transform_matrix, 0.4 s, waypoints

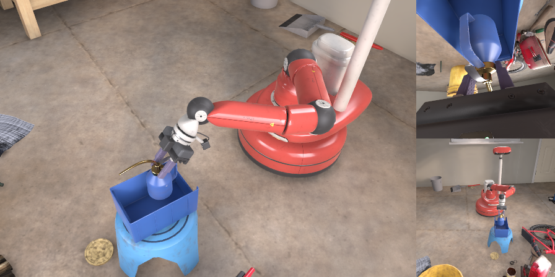R 738 46 403, 61 -12 -79, 19 98 0, 39. Camera 1078 640 1252, -46 -51 -73, -77 64 3
matrix: -0.772 0.189 0.607 0.738 0.147 0.982 -0.118 0.046 -0.618 -0.002 -0.786 0.403; gripper: 0.039

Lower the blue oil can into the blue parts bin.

matrix: -0.771 0.197 0.606 0.741 0.153 0.980 -0.124 0.046 -0.618 -0.003 -0.786 0.328; gripper: 0.029
